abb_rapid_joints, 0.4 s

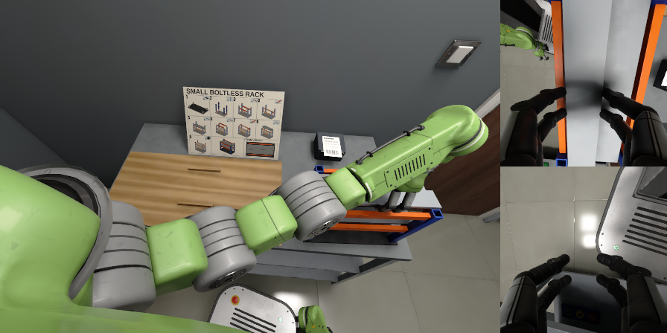R joints -20 -9 -12 53 151 45 95, 158 -221 516, -1 -21 -98, -31 93 -19, 40, tips 18 -28 147, 18 28 147, -18 28 147, -18 -28 147. L joints -46 49 32 28 123 144 8, 489 -228 1081, -3 3 -100, 95 31 -2, 51, tips 18 34 146, 18 -33 146, -18 -33 146, -18 33 146. Torso joints 789. Base. Head 20 55. Camera 100 23 1625, 54 20 -82, 34 -94 0
T_ROB_R: MoveAbsJ [-20.3,-8.8,-11.5,53.1,150.5,45.0,94.9], vmax, fine, tool0;
T_ROB_R: g_MoveTo 39.7;
T_ROB_R: Set_thumb [18.4,-27.9,146.7];
T_ROB_R: Set_index [18.4,27.8,146.9];
T_ROB_R: Set_middle [-18.4,27.8,146.9];
T_ROB_R: Set_ring [-18.4,-27.8,146.9];
T_ROB_L: MoveAbsJ [-46.0,48.9,31.7,27.5,123.5,143.6,7.6], vmax, fine, tool0;
T_ROB_L: g_MoveTo 50.7;
T_ROB_L: Set_thumb [18.3,33.6,146.4];
T_ROB_L: Set_index [18.4,-33.1,146.2];
T_ROB_L: Set_middle [-18.4,-33.3,146.4];
T_ROB_L: Set_ring [-18.4,33.4,146.5];
Set_torso [788.9];
Set_base [0.0,0.0,0.0];
Set_head [19.9,54.9];

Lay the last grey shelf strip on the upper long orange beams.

T_ROB_R: MoveAbsJ [-20.5,-8.8,-11.5,53.1,150.5,45.1,95.1], vmax, fine, tool0;
T_ROB_R: g_MoveTo 39.8;
T_ROB_R: Set_thumb [18.4,-28.2,147.2];
T_ROB_R: Set_index [18.4,28.1,147.0];
T_ROB_R: Set_middle [-18.4,28.1,147.0];
T_ROB_R: Set_ring [-18.4,-28.1,147.0];
T_ROB_L: MoveAbsJ [-46.4,51.6,29.1,25.0,122.6,143.4,7.9], vmax, fine, tool0;
T_ROB_L: g_MoveTo 36.1;
T_ROB_L: Set_thumb [18.3,25.7,144.9];
T_ROB_L: Set_index [18.4,-20.3,143.9];
T_ROB_L: Set_middle [-18.4,-21.1,144.4];
T_ROB_L: Set_ring [-18.4,20.8,144.0];
